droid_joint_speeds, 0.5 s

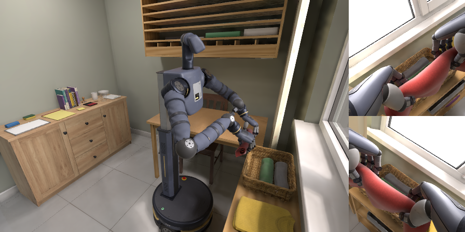R joints 43 42 -67 126 24 -72 70, 459 -69 215, 2 21 -98, 98 18 6, 18, tips 15 26 125, 22 60 126, 4 58 126, -13 53 122, -28 54 109. L joints 43 42 -67 126 23 -72 70, 459 69 216, 2 -21 -98, -98 17 -6, 17, tips 16 -25 125, 21 -58 126, 4 -57 126, -12 -50 122, -28 -52 109. Torso joints 763. Base. Camera 541 -1026 788, -46 80 -39, 87 49 -3

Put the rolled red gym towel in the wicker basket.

[0.00, 0.00, 0.00, 0.00, 0.00, 0.00, 0.00, 0.96, 0.000, 0.000, 0.000, 0.000, 0.000, 0.000, 0.000, 0.000, 0.000, 0.000, 0.000, 0.000, 0.000, 0.000, 0.000, 0.00, 0.00, 0.00, -0.01, 0.01, 0.01, 0.00, 0.97, 0.000, 0.000, 0.000, 0.000, 0.000, 0.000, 0.000, 0.000, 0.000, 0.000, 0.000, 0.000, 0.000, 0.000, 0.000, 0.000, 0.078, 0.001, 0.059]
